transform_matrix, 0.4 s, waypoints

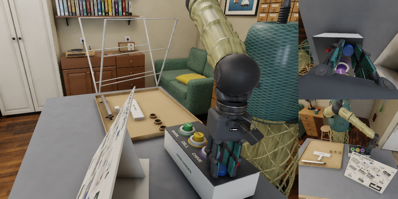R 800 239 972, 0 0 -100, 85 -52 0, 31. Base. Camera 1183 454 1317, -55 -74 -39, -80 59 0
matrix: 0.522 0.853 0.000 0.800 0.853 -0.522 0.004 0.239 0.003 -0.002 -1.000 0.972; gripper: 0.031
base: 0.000 0.000 0.000

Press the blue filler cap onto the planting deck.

matrix: 0.522 0.853 0.000 0.801 0.853 -0.522 0.006 0.239 0.005 -0.003 -1.000 0.972; gripper: 0.042
